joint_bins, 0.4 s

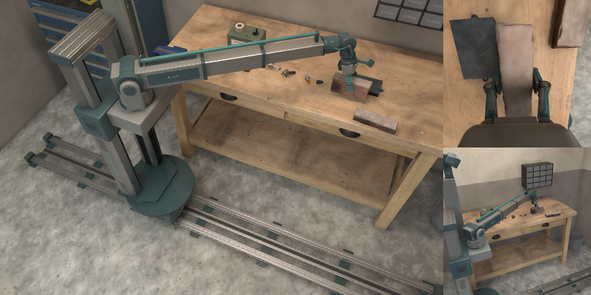R joints -33 92 230 230 -12 -76 -145, 899 503 76, 35 -1 -94, -1 -100 1, 51. Torso joints 642. Base. Camera 953 -863 1291, -30 52 -80, 90 44 -5

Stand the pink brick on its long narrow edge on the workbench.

128 131 128 128 128 125 128 90 128 128 128 128
